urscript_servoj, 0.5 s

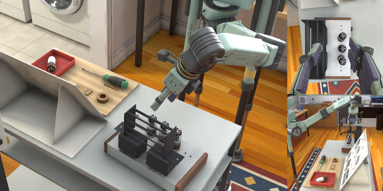R joints -47 108 68 65 56 108 66, 771 22 238, -7 -42 -91, -98 18 0, 54. Torso joints 607. Base. Camera 1631 356 1037, -69 -32 -65, -45 89 4
servoj([-0.8125, 1.8783, 1.1951, 1.1421, 0.9783, 1.8841, 1.1555])
rq_move(140)
set_torso([0.607])
set_base([0.000, 0.000, 0.0000])

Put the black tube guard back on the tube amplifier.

servoj([-0.6085, 1.9041, 1.2684, 0.7940, 1.0595, 1.9419, 1.3149])
rq_move(120)
